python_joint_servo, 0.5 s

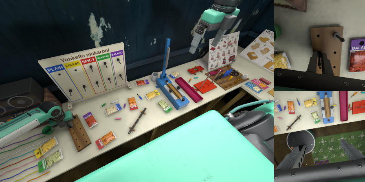R joints 14 112 7 119 119 -97 30, 394 -442 520, 0 0 -100, 1 -100 0, 110. L joints 62 43 -91 93 67 -72 -126, 574 242 42, 0 0 -100, -1 -100 0, 12. Torso joints 700. Base. Camera 135 -22 746, 57 -28 -78, -43 -90 1
right.servo_j([0.241, 1.946, 0.127, 2.084, 2.079, -1.692, 0.518])
right.gripper.move(0.110)
left.servo_j([1.089, 0.745, -1.582, 1.625, 1.172, -1.261, -2.204])
left.gripper.move(0.012)
torso.move(0.700)
base.move(0.000, 0.000, 0.000)

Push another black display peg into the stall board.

right.servo_j([0.237, 1.948, 0.129, 2.083, 2.080, -1.690, 0.517])
left.servo_j([1.096, 0.744, -1.590, 1.627, 1.170, -1.264, -2.197])
left.gripper.move(0.000)
